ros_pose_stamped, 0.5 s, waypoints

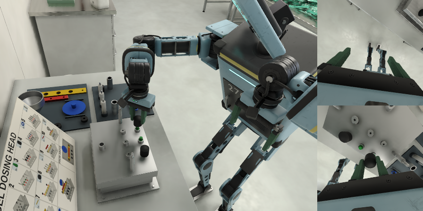R 532 -163 974, 0 1 -100, 53 -85 -1, 33. L 361 176 1123, -1 0 -100, 0 -100 0, 110. Base. Camera 882 387 1612, -48 -59 -65, -82 57 8
right_pose: {position: {x: 0.5320, y: -0.1632, z: 0.9738}, orientation: {x: -0.961, y: -0.278, z: 0.000, w: 0.006}}
right_gripper: {position: 0.0328}
left_pose: {position: {x: 0.3610, y: 0.1755, z: 1.1227}, orientation: {x: -1.000, y: -0.001, z: 0.004, w: 0.001}}
left_gripper: {position: 0.1100}
base: {forward: 0.0000, left: 0.0000, turn_left: 0.000}

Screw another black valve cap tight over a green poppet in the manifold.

right_pose: {position: {x: 0.5413, y: -0.1235, z: 0.9389}, orientation: {x: -0.944, y: -0.329, z: -0.004, w: 0.008}}
right_gripper: {position: 0.0236}
left_pose: {position: {x: 0.3613, y: 0.1755, z: 1.1221}, orientation: {x: -1.000, y: -0.001, z: 0.004, w: 0.001}}
base: {forward: 0.0001, left: 0.0000, turn_left: 0.000}
